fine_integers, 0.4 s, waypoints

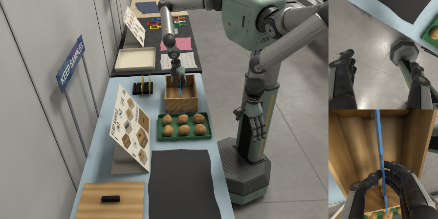R 375 -193 107, -13 7 -99, -90 42 15, 0, tips 0 -9 144, 23 6 146, 0 6 147, -23 6 147. L 348 439 230, 0 0 -100, 0 -100 0, 126, tips 0 76 145, 23 -74 147, 0 -74 147, -23 -74 147. Base. Camera 1027 1154 1052, -29 -74 -60, -91 40 -5
37507,-19332,10671,16460,-25848,-2018,0,0,-949,14422,2303,561,14650,0,569,14657,-2303,574,14662,34786,43905,22984,31399,6,-27,12610,0,7575,14486,2303,-7409,14653,0,-7409,14653,-2303,-7409,14653,0,0,0

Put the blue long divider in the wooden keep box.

37521,-19297,6743,16458,-25860,-2018,0,0,1751,12671,2303,-1115,13857,0,-1115,13857,-2303,-1116,13857,34808,43908,22963,31405,6,-13,12610,0,7575,14486,2303,-7409,14653,0,-7409,14653,-2303,-7410,14652,2,-6,1
